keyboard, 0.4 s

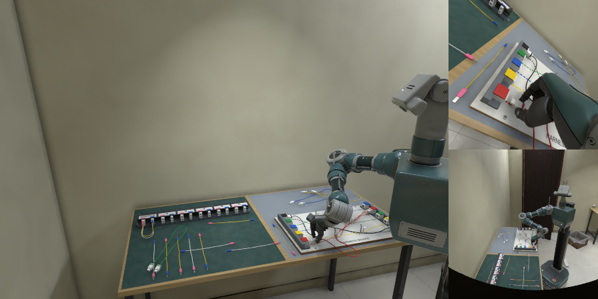R 368 706 1006, 0 100 5, -19 -5 98, 2, tips 16 35 124, 16 59 125, 7 45 63, -11 43 56, -22 41 51. Base. Camera 745, -1 29 96, 100 2 0

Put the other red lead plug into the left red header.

> a7 f2 k2 q2 j2 x2
